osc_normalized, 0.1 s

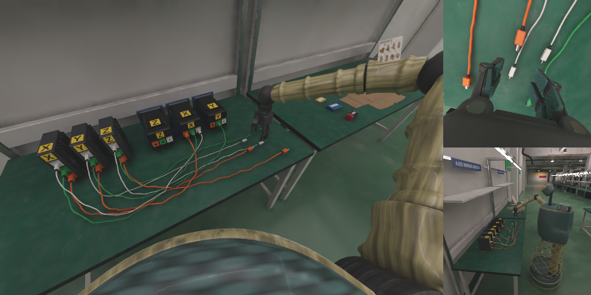R 751 -307 86, 1 -2 -100, 91 41 0, 60. Base. Head -8 47. Camera 129 -13 678, 68 -9 -73, -14 -99 0

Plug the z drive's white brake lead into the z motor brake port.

[-0.002, -0.048, -0.049, -0.002, 0.002, -0.017, -0.07, 0.000, 0.000, 0.000, 0.000, 0.000]
